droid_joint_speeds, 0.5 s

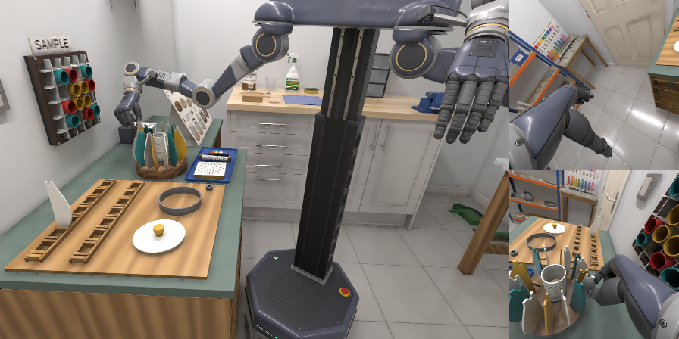R joints 76 56 -10 41 55 -108 -66, 343 -596 140, -2 40 -92, 97 24 8, 0, tips 15 41 124, 16 54 125, 7 45 63, -10 42 56, -22 42 51. L joints 86 80 -49 127 83 -99 33, 361 311 359, 0 0 -100, -100 0 0, 96, tips 15 12 123, 21 -106 124, 4 -106 125, -13 -107 122, -28 -104 102. Torso joints 650. Base. Camera 931 288 485, -76 -48 -44, -55 83 5

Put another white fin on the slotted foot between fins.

[0.03, -0.18, 0.00, 0.31, -0.02, 0.03, -0.01, 1.00, 0.000, 0.000, 0.000, 0.000, 0.000, 0.000, 0.000, 0.000, 0.000, 0.000, 0.000, 0.000, 0.000, 0.000, 0.000, 0.00, 0.00, 0.00, 0.00, 0.00, 0.00, 0.00, 0.00, 0.000, 0.000, 0.000, 0.000, 0.000, 0.000, 0.000, 0.000, 0.000, 0.000, 0.000, 0.000, 0.000, 0.000, 0.000, 0.000, 0.000, 0.000, 0.000]
